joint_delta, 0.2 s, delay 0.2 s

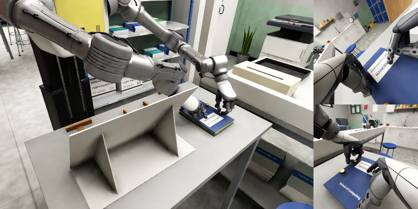R joints 78 12 -95 82 -152 49 -51, 566 208 38, -1 53 -85, 100 -3 -3, 71, tips 9 -9 133, 16 109 135, 7 47 81, -11 43 72. L joints 29 48 -38 96 50 -52 7, 671 289 34, 3 -1 -100, -84 54 -3, 3, tips 17 -35 122, 19 -63 123, 7 -47 76, -11 -44 68. Torso joints 828. Base. Camera 832 -529 565, -46 70 -55, 82 57 4

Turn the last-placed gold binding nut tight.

R491495494492492494500485t500503501i498488502m500500500r501500500 L552526469447703514250497t501495499i501503498m500500500r500500500 T499 B500500500
